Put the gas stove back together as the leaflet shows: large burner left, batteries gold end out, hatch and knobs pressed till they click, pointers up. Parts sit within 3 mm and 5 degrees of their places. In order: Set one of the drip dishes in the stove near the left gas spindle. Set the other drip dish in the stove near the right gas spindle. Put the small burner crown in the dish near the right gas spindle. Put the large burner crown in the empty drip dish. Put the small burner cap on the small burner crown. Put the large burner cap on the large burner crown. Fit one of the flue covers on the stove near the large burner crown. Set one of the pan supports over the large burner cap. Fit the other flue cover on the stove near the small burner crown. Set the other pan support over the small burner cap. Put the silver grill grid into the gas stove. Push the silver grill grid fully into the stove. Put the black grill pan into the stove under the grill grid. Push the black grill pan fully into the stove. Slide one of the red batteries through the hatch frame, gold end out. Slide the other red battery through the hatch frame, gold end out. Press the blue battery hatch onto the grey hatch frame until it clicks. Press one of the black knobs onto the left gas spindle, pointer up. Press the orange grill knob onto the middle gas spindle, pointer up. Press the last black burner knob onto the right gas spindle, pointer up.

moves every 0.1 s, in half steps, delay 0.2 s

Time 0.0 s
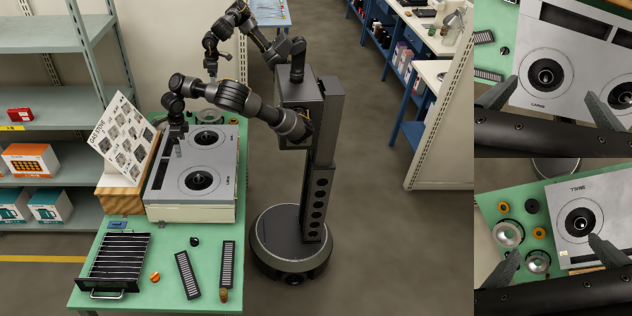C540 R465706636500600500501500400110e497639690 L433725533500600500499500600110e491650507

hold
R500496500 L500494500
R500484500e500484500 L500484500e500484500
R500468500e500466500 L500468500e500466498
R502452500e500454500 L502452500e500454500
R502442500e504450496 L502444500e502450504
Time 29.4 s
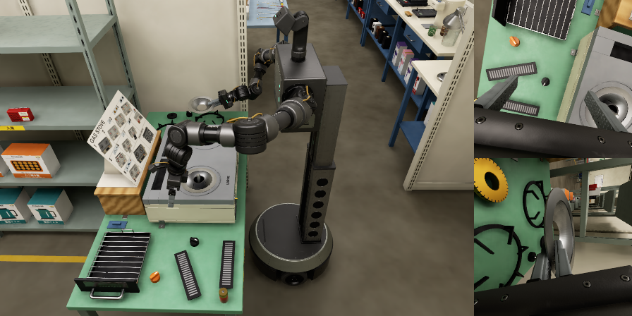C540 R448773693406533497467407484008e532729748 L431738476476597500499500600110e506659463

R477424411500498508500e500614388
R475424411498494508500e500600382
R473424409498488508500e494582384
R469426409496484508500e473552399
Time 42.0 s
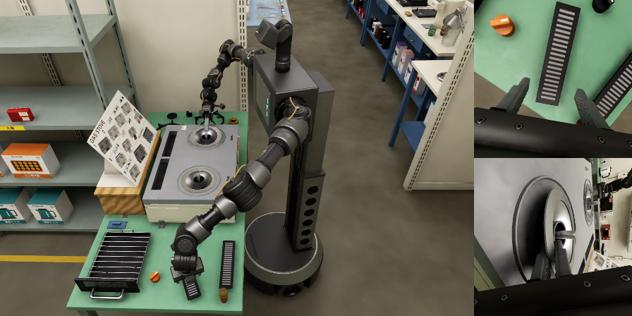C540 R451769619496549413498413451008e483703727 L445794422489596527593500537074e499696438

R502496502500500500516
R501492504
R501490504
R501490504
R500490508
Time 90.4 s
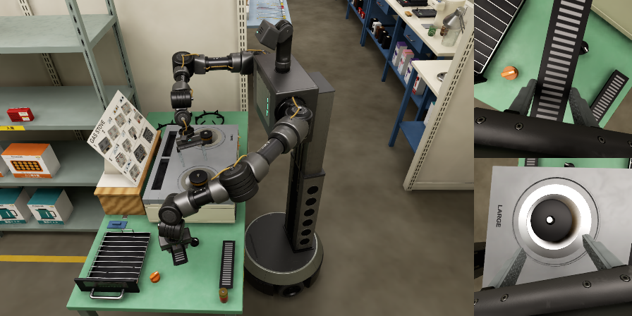C540 R443755544518592466404509475092e431675628 L434776445491595529596500529053e497684439

R472480611519554490467 L472446592502510498500
R470482610519554490500 L471452596502510500500
R469484612518554492500e511478582 L470458602500510500500
R469488614516554493500e516476587 L471462604500510500500
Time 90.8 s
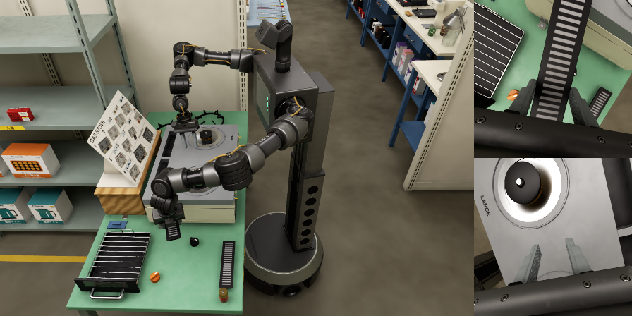C540 R437750567513595472403518515034e430671647 L428763463493595529597500524053e492676443

R469490614515552495500e519482584 L473468607500510500500
R471494614515552495500 L474474609500512500500
R469500612515552495500e524486577 L474482609500512500500
R467506612513552497500e529478572 L472488609502512500500
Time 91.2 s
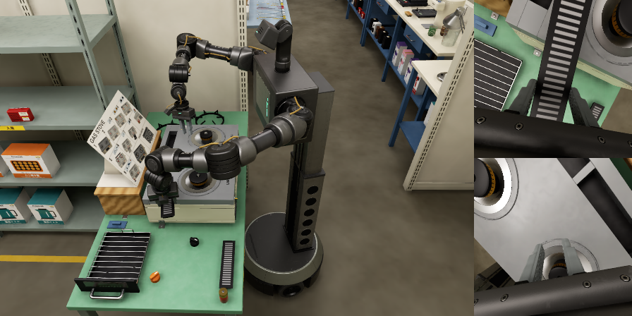C540 R431748590509597479417519552030e433667664 L422755484495595530599500517053e484672451

R465510611513552499500e530486570 L474498609502512500500
R465514611513552499500e530490562 L476506609500512500500
R464522607512552501500e528494557 L477518607500512500500
R462530606512552503500e527502553 L477526606500512500500
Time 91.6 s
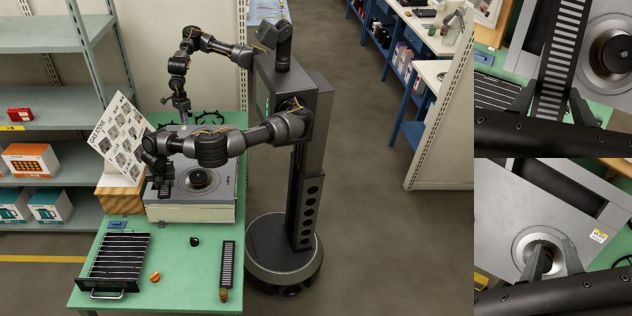C540 R424748613504599486443514581030e439664680 L416753506498595530600500508053e474671463

R463538603510550502500e524518550 L480536590500512502500
R464544601510550502500e521528545 L485540570500510502500
R463554596509550504500e517534536 L493528541
R462560588509548506500 L499510514500502500500
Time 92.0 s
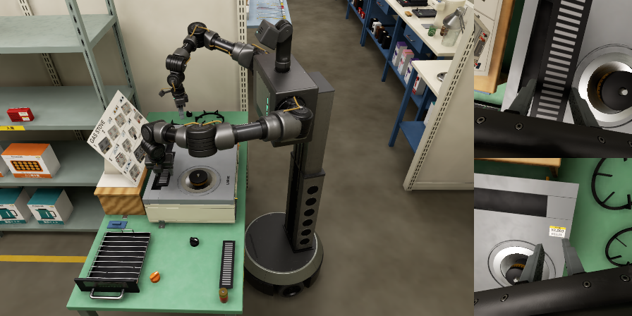C540 R417754635500600492475508597030e444665691 L412758527501596529600500499053e465674479

R464568582509548506500
R463574576508548508500 L501498496
R462584570507548508500
R464588562506546510500
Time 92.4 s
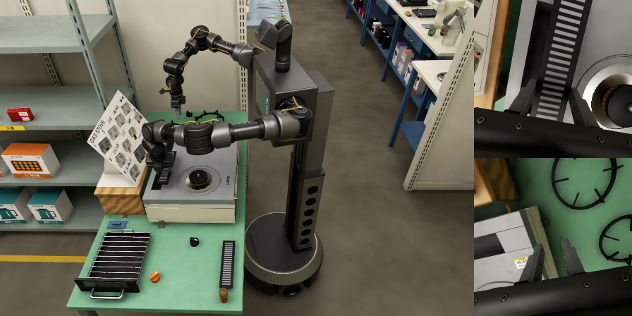C540 R409766654496600499510502599030e447673698 L411761533501596529600500497053e463676484

R467588550504542509500
R471582541504538509500
R475572529502532509500
R479560520502528509500
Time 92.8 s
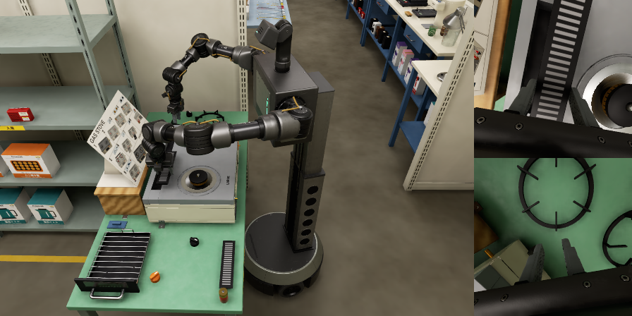C540 R402784667491599505542499591030e447684698 L410761533501596529600500497053e463676484

R487538512501518504500
hold
R500502500
hold
